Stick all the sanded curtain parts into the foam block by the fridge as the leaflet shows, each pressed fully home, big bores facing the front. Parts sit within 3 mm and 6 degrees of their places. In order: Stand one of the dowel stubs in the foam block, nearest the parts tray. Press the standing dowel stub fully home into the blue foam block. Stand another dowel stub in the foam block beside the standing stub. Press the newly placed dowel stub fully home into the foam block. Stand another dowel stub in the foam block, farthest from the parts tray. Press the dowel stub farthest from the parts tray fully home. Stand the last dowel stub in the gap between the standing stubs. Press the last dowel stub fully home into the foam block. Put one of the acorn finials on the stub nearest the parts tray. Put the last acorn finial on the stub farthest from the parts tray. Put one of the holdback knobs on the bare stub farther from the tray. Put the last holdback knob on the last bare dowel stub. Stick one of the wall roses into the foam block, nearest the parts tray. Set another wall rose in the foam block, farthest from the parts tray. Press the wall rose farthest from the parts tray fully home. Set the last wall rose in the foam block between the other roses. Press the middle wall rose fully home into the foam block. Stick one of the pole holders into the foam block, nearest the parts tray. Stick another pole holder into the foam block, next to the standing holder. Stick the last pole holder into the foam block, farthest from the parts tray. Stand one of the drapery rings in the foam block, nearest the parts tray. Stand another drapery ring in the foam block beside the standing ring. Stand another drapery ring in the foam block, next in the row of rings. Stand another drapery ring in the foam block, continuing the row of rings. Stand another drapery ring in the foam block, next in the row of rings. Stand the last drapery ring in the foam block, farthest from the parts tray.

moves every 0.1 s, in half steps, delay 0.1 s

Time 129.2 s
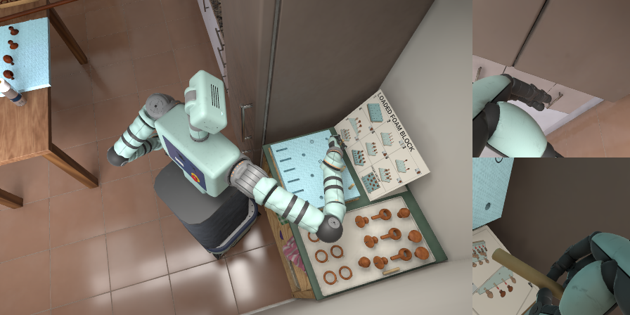C566 R612800404578544544451499587003t516527590i516548592m506537557e572755299 L405883457492594532426516435081t513510603i518411604m503410605e366792385

R507492493509440495500t500504499
R507500495508440497500i501496498m500500498
R507506495506442497500t501505499m500500498
R504520496506446497500i501495498m500500498
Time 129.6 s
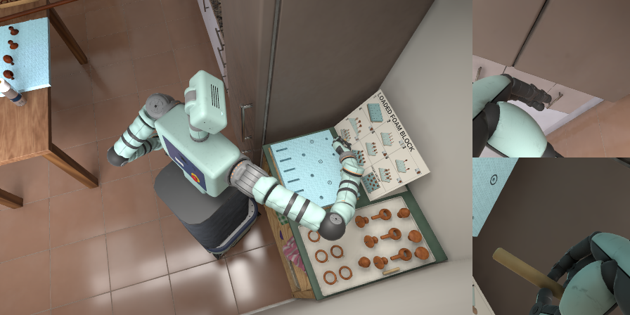C566 R612797403552538577418498557002t515527590i515547592m506537555e573752301 L405883457492594532426516435081t513510603i518411604m503410605e366792385

R502530498506454499500
R500522500502472500500
hold
Rt500503499i500497498
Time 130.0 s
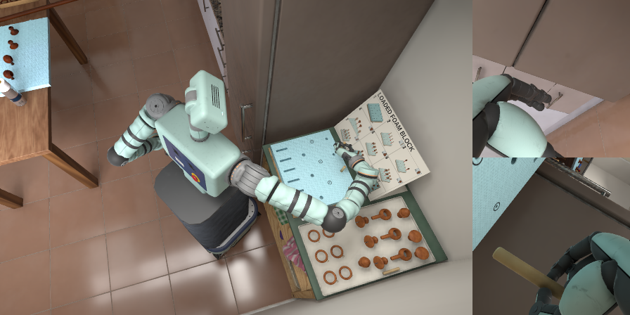C566 R612802403525534591404497527002t516528590i516547592m506537554e577761308 L405883457491594532426516435081t513510603i518411604m503410605e366792385

Rt500502499m500500501
Rm500500502 B500500501
R500498500i501498499m500500503 B499500511
B498501528
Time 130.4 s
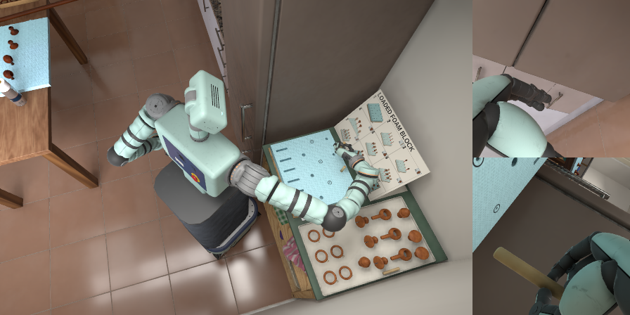C566 R612802403524534591404497527003t516527590i515547592m506537554e578761309 L405883457492594532426516435081t513510603i518411604m503410605e366792385

B498502543
B497502549
B497501545
B498501532
